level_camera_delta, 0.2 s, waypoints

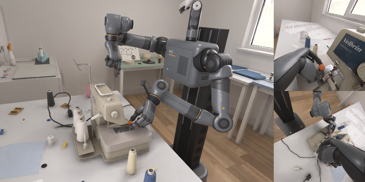R -132 244 908, -44 83 34, 54 55 -64, 0, tips 35 77 95, 30 110 121, 6 40 65, -13 38 60. L 4 447 685, -72 69 -6, -21 -14 97, 6, tips 17 -31 123, 25 -63 125, 6 -45 64, -14 -43 56. Base. Camera 1312, 2 38 92, 100 -6 0

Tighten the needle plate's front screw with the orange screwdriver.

R500500499t500500500i500500500m500500500r500500500 L500503498501517500494t501489497i499511497m500500500r500500500 B500500500
